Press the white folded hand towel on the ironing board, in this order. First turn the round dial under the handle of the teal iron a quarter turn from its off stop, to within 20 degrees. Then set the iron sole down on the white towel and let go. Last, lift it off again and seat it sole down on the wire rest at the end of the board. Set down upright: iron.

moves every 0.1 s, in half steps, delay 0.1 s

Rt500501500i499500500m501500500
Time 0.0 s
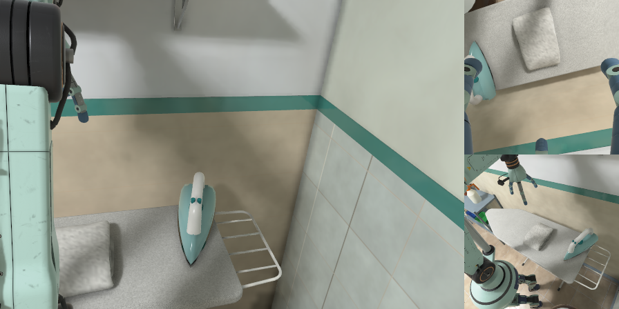C529 R420584427500600500411500546142t500418647i571541647m429541647e449533346

R505508503500504500500t500512500i490494500m510494500
R513522506500508500500
R524542514500516500500t500510499i491495499m509495499
R536560522500526500500t500507499i491495499m509495499
R540570527500532500500t500506500i490495500m510495500
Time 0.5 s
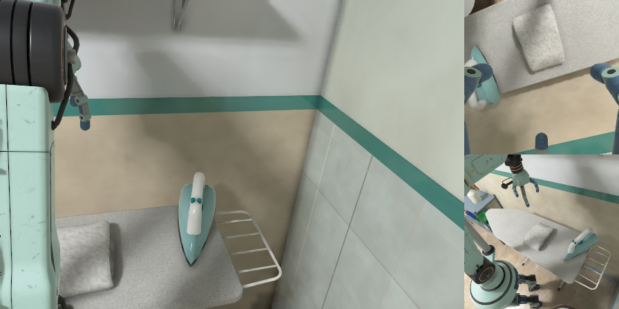C529 R424591430500600500416500554122t500431647i559534647m441534647e449533346

R543574526500536500500t500505500i490494500m510494500
R540570522500538500500t500506500i489494500m511494500
R538566523503538499500t500507500i490494500m510494500
R536560522503538499500t500508500i490494500m510494500
R537562520500538500500t500508500i496497500m504497500
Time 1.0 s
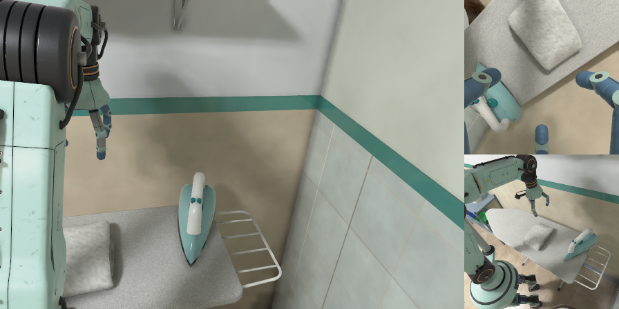C529 R435610436500600500439500579091t500441646i544526647m456526647e450534350

R537558520500538500500t500509500i496498500m504498500
R538554523501538498500t500509500i498499500
R539550524501538498500t500501500i494496499m506496499
R543546526500538500500t500512498i481489495m519489495
R548540528502538501500t500506499i494496499m506496499
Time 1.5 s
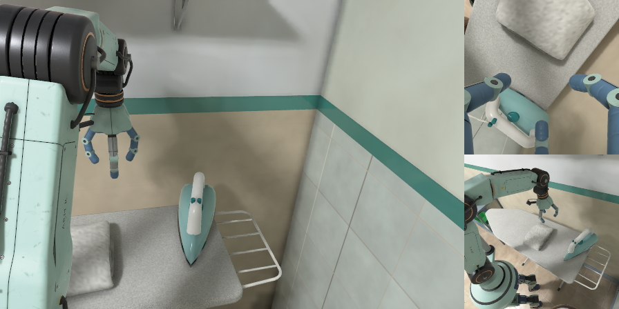C529 R445625442500600499471501596073t500451646i537521646m463521646e452537358

R552538530501538498500t500502500i505503501m495503501
R554532531501538498500
R557528533500538500500
R563524536502538501500
R565518536503538499500
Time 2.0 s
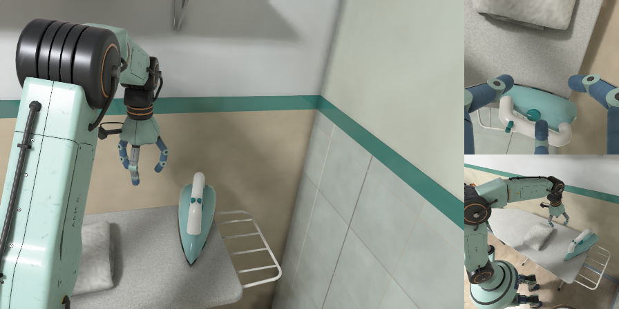C529 R460634450499600499507501600072t500455646i538522646m462522646e456542367

R569516541501538498500
R573516543501536498500
R576518544501536498500
R576516544500534500500
R566514537500524500500
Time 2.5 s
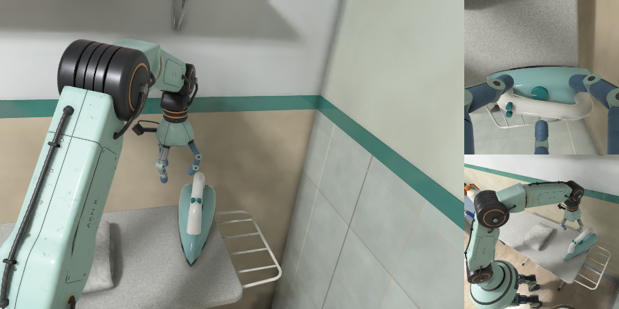C529 R480639462500600500541500591073t500455646i538522646m462522646e463550378

R548512528501512498500
R526506515
R511502505
hold
hold
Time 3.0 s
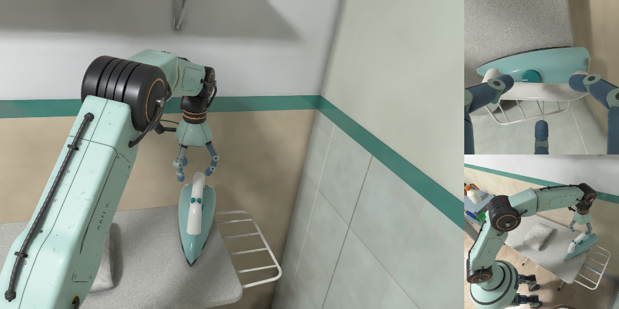C529 R489641467500600500549500587073t500455646i538522646m462522646e468557385

R500502500502500501500
R505514498500500504500
R511532496500500509500
R514552498500500513500
R512564499499500520500
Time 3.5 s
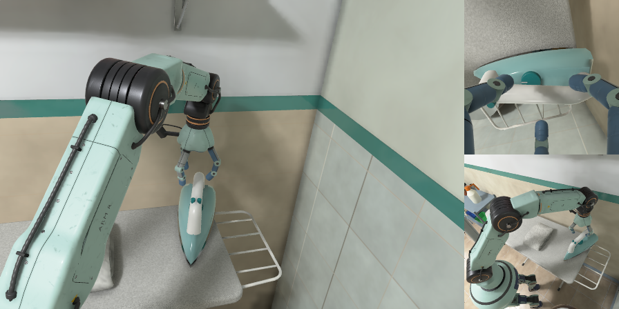C529 R490644466497600500548502587073t500455646i538522646m462522646e469558385

R503564499499500520500
R494560495499498515500
R488544492501498507500
R487528494501500503500
R493512496
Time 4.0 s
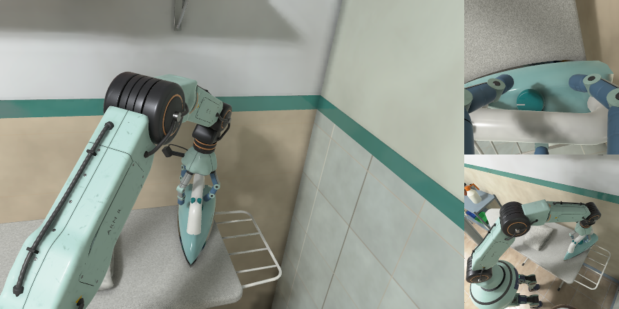C529 R490660465483599499547509588073t500455646i538522646m462522646e474564390

hold
hold
hold
R498500499
R496504498
R495508497
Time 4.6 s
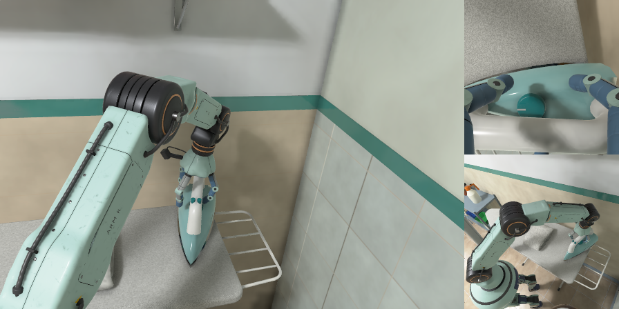C529 R489661465483598499547509588073t500455646i538522646m462522646e474564390

R495508497
hold
R500504496
R502504492
R504502488
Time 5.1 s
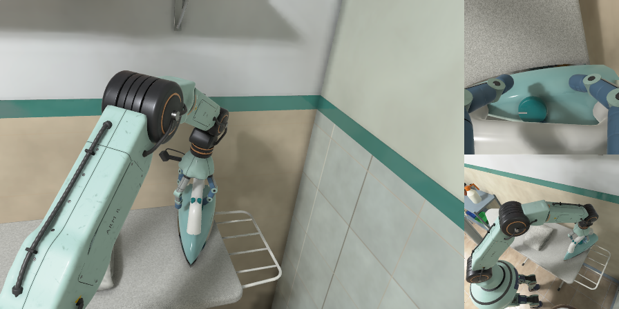C529 R488663464483599500547508588074t500455646i538522646m461524646e473564389

R503504486m499498501
R501504485m499497501
R499504484m499496501
R496504485
R495502487m502496500
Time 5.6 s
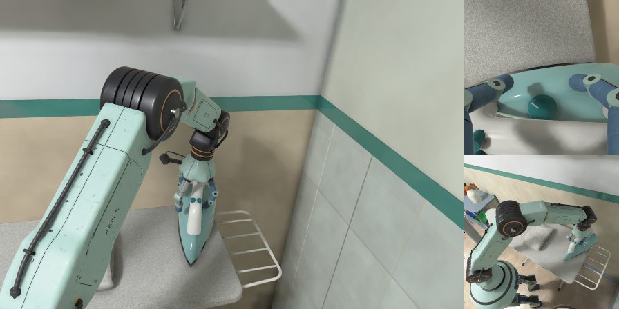C529 R489663461483599500547508588075t500455646i538522646m459524647e473561387

R495502488
R495502491m505497500
R498500495m506498500
hold
Rm506500499
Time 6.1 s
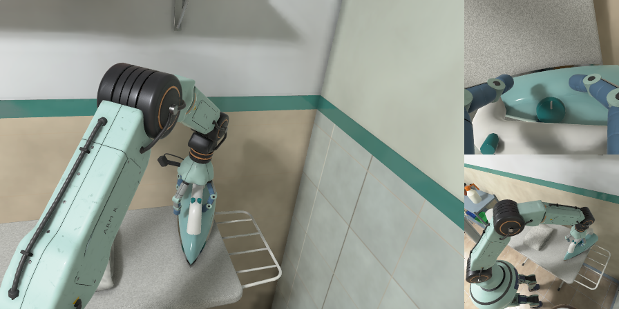C529 R488663458483599499547509588074t500455646i538522646m459520647e473560386

hold
R500500500m506501499
R503494499501500498500m506502500
R507490499501500494500m506502500
R509490504500502487500m504502500
R512494512500502482500m499501500
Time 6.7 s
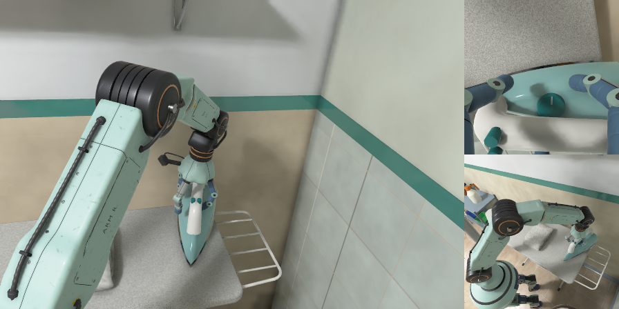C529 R489661458486599500548507587071t500455646i538522646m465522646e473559385

R509500518501502480500m496500500
R507502517500500482500
R504500511501500489500
hold
R500500500
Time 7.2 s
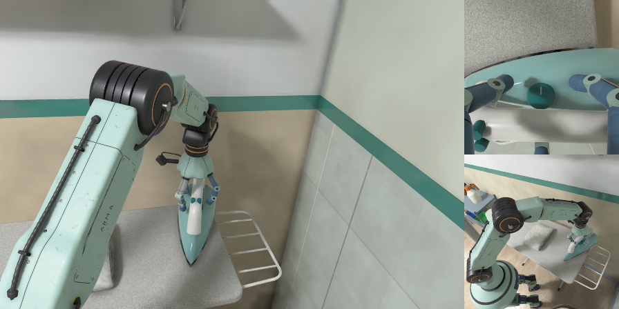C529 R492661461499600500549500587073t500455646i538522646m461522646e470559386

hold
Rt500505500i496498500m504498500
hold
Rt500505500i496498500m504498500
Rt500505500i496498500m504498500
Rt500504500i496498500m504498500
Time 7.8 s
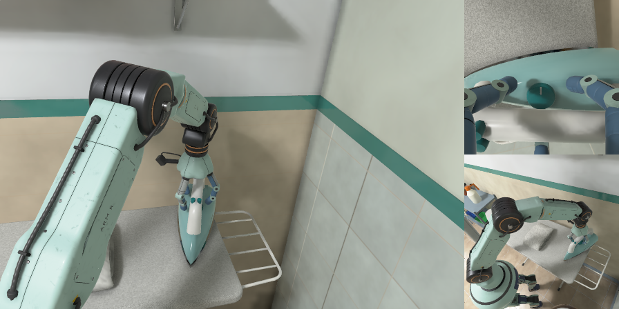C529 R492661461500600500549500587064t500460646i535520646m465520646e470559386

Rt500504500i496498500m504498500
Rt500504500i496498500m504498500
Rt500504500i496498500m504498500
Rt500504500i496497500m504497500
Rt500504500i496497500m504497500
